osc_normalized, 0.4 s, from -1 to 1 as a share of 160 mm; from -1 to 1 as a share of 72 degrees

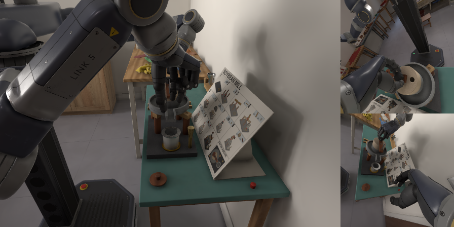R 441 -327 1100, 0 0 -100, 55 83 0, 38, tips 15 20 125, 24 73 126, 6 73 125, -10 40 66, -21 39 59. L 463 76 1001, 0 0 -100, 82 57 0, 24, tips 17 -28 124, 24 -67 125, 5 -67 125, -10 -42 56, -22 -42 51. Base. Camera 414 -720 1301, 6 86 -51, 100 -7 -1

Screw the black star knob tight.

[0.000, 0.000, 0.000, 0.000, 0.000, 0.000, 0.20, 0.000, 0.000, 0.000, 0.000, 0.000, 0.000, 0.000, 0.000, 0.000, 0.000, 0.000, 0.000, 0.000, 0.000, 0.000, 0.001, 0.003, -0.005, -0.002, 0.002, 0.332, 0.33, -0.002, 0.093, 0.015, 0.007, -0.067, 0.008, 0.001, -0.068, 0.009, 0.000, 0.000, 0.000, 0.000, 0.000, 0.000, 0.000, 0.000, 0.000]
